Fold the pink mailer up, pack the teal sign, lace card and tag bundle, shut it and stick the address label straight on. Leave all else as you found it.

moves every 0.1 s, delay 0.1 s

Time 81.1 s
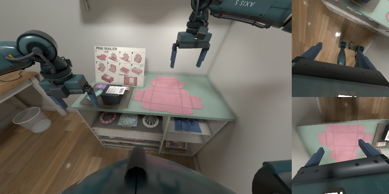C543 R545551355500600500400500494110e592507298 L436573314501600500600499506110e375532272

hold
B502502497
B508506490
B516513480
B524519470
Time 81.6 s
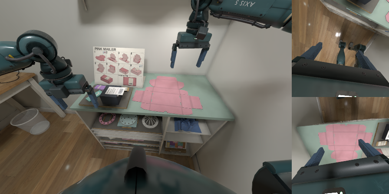C543 R545551355500600500400500494110e592507299 L436573315501600500600499506110e376532270

B531524461
B536528454
B540531449
B543532446
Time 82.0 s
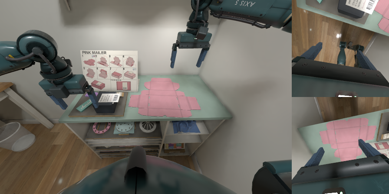C543 R545551355500600500400500494110e592507298 L436573314501600500600499506110e376532267

B544533445
B543532445
B540530449
B536527454
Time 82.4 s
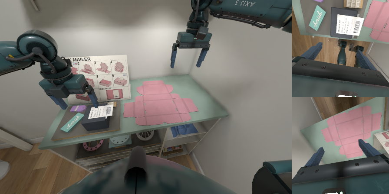C543 R545551355500600500400500494110e593507298 L436573314501600500600499506110e377532267

B531524461
B524519469
B516513479
B508507489
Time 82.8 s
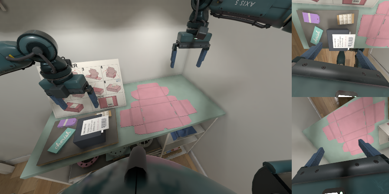C543 R545551355500600500400500494110e592507298 L436573314501600500600499506110e376532269

hold
hold
hold
hold
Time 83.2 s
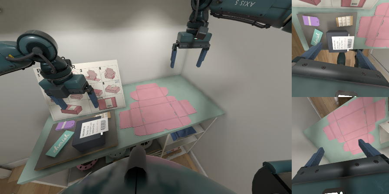C543 R545551355500600500400500494110e592507298 L436573314501600500600499506110e375532272

R500502501500502500480 L503502502500500500460
R500508503500513500500 L518509509502499500460
R501516506500526500500 L534517517503497501460
R502520509499532500500 L542521522503496501464
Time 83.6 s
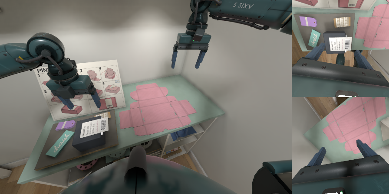C543 R545554356500600500401500513090e592508299 L444577318500600502600500508087e380532278

R502521509499532501500 L543521523504496501500
R500519508500532501500 L542520522504496500500
R501519507500533500500e497502503 L543521522504496500500e534503530
R501520507500532500500e496501503 L543521522504497500500
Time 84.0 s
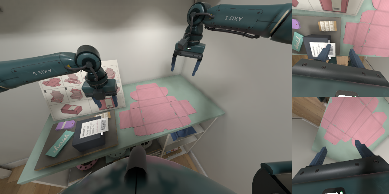C543 R545562360499600499415500553090e591510300 L460584326499600506599500513060e390534289

R501519508500532500500 L543521522505497500500
R501520508500532501500 L543521522505496500500
R501519508500532501500 L542521523504496501500
R501520508499532500500 L540522522504497501500
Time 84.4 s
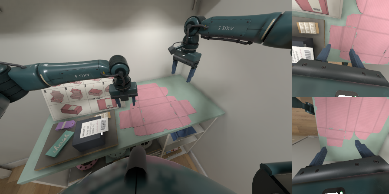C543 R546570363498600500449500586090e590512302 L478593335498599512598500519060e407537301

R500520508499532500500 L537524520504497500500
R500520507500532500500 L528530514503497500500
R501519507500533500500 L518534509502498500500
R501519508499533500500e493503504 L508531505
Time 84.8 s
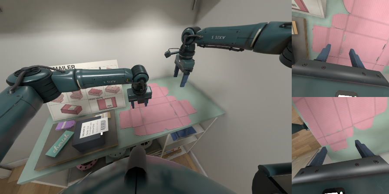C543 R546579366498600499495501600090e588515304 L492605343496599516597501523060e423542307

R501520508499532500500 L502523502
R501519508500532500500 L500513500
R501519508500532500500
R501519508499532500500
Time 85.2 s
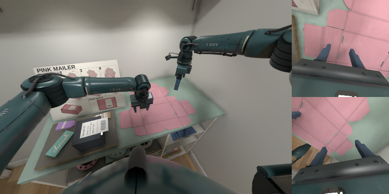C543 R547587369498600499542502591090e585517306 L493613343496599516597500523060e426547307

R500520508499532500500
R501520508499532500500e497516505
R501520508499532500500e496515505
R501520507499532500500
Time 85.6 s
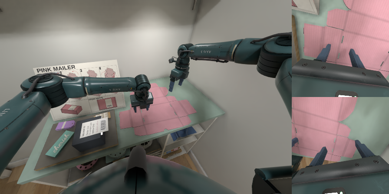C543 R547596373497600498579503561090e582522309 L493613343496599516597500523060e426547307

R500522507500529500500
R501529505500523500500
R500535504500515500500
R500532502500507500500
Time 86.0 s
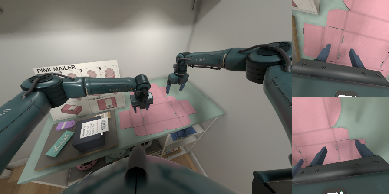C543 R547607375497600499596504527090e580528311 L493613343496599516597500523060e426547307

R500525501500502500500e500519501
R500513500e502512500
R500505500e502506499
Re500500500
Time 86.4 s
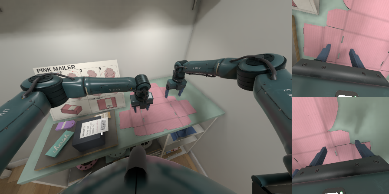C543 R547616376497600499597504523090e579536312 L493613343496599516597500523060e426547307

hold
hold
hold
hold
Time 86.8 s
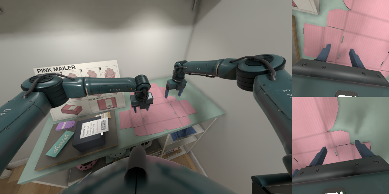C543 R547616376497600499597504523090e579536312 L493614343496599516597500523060e426548307

R500514500 L501515501
R499528501 L502529502501500500500
R499528501 L501529501
R499517501 L500518500
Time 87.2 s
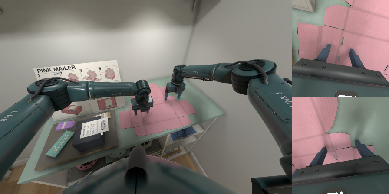C543 R547624376497600499597504523090e577540313 L494621344496598517597500523060e427551307

R500508500 L500507500
R500508500500500501500 L500505500
hold
hold
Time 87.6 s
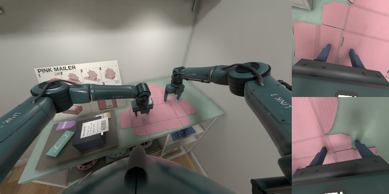C543 R547625377497600500597503523090e576542314 L494623344496598518597499523059e428553308

R498507499 L500507500
R496507499 L500509500
R493506498
R491505498
R490504498
R491503498
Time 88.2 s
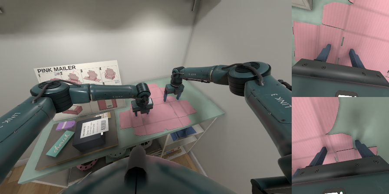C543 R546625377497600500597503523090e576541314 L494623345496598518597499523059e428553308

R494501498500500500500
R496498499500500499500
R496495499500500499500
R495492499500500498500
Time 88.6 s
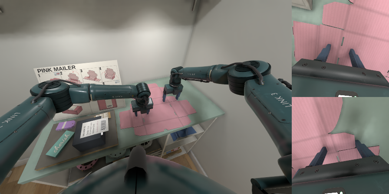C543 R544624376499600500597501523091e575540314 L494623344496598518597500523059e428553307

R493488499500500498500
R493487499500500498500
R500495500499500503500
R508505502497500509500
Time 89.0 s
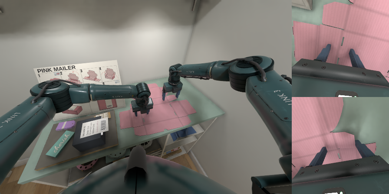C543 R543620376503600501597497523091e574537314 L494623344496598518597500523059e428553307

R510510503497500512500
R505509502497500511500
R497505500498500508500
R492500499498500505500
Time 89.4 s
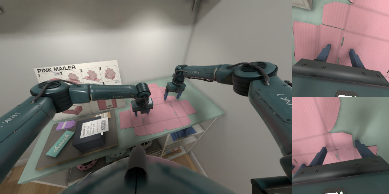C543 R546622376489599497597512523090e579542313 L494623344496598518597499523059e428553307

R491490499498500507500
R491481499497500511500
R487476498497500513500
R481478497499499511500
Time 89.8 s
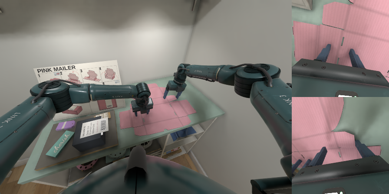C543 R544617376476597494594525522091e582541312 L494623344496598518597500523059e428553307

R474482498505499508500
R471487500511500506500
R471492499512500507500
R472497497510499508500
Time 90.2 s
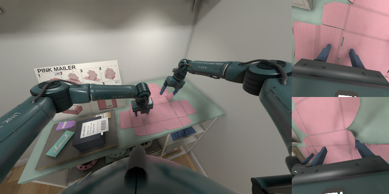C543 R535610375467594502592532525090e586538310 L494623344496598518597499523059e428553307

R473505496505499508500
R474514495501499507500e494508503
R478526495499499505500
R486528497
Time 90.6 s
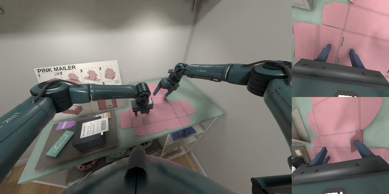C543 R523611373457590510588539529090e587539310 L494623344496598518597499523059e428553307

R499501501501501496500
R511470504502502490500
R519465507502502487500
R526476507500503487485
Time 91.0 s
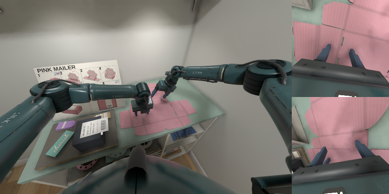C543 R522611373462592511590534529090e585536311 L494623344496598518597499523059e428553307

R537488502498502488500
R547494495496501489500
R545500483495501492500
R536503473496501495500
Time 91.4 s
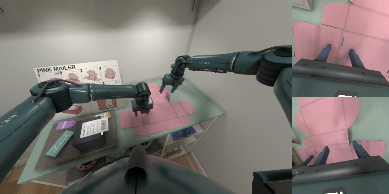C543 R537604373479597510595517525075e588529308 L494623344496598518597499523059e428553307

R528506462
R522507455
R519509452499500499500e536500472
R517511453498500498515e532505473
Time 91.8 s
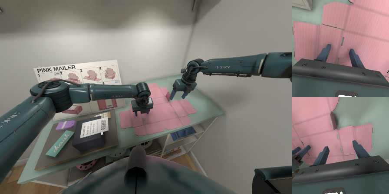C543 R549605357484598507596514524075e602526299 L494623344496598518597499523059e428553307

R516516457496500496500e524513480
R514520463495500493500
R510520472495500492500
R506515482495500493500e499506502
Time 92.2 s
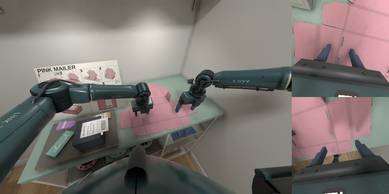C543 R556612339490599504597509524090e613529290 L494623344496598518597500523059e428553307

R504509492
hold
R500501501
hold
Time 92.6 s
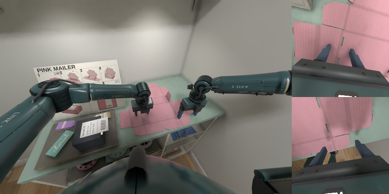C543 R558615334496600500597504523090e613531290 L494623344496598518597499523059e428552307

hold
hold
hold
R500502502
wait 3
R499514502
